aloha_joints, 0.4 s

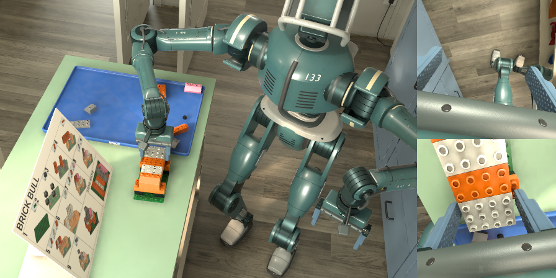R joints 79 60 -86 109 -96 88 20, 430 -277 84, -1 0 -100, 48 -88 0, 71. L joints 108 64 -97 103 100 -97 39, 441 329 220, 0 0 -100, 0 -100 0, 110. Torso joints 365. Base. Camera 1268 391 1335, -59 -34 -74, -56 82 8
[1.894, 1.118, -1.698, 1.789, 1.745, -1.700, 0.675, 1.00, 1.385, 1.047, -1.495, 1.894, -1.678, 1.529, 0.349, 0.64, 0.365, 0.000, 0.000, 0.000]

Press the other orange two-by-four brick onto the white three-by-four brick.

[1.893, 1.118, -1.699, 1.790, 1.744, -1.698, 0.675, 1.00, 1.420, 1.052, -1.468, 1.899, -1.641, 1.578, 0.354, 0.64, 0.366, 0.000, 0.000, 0.000]
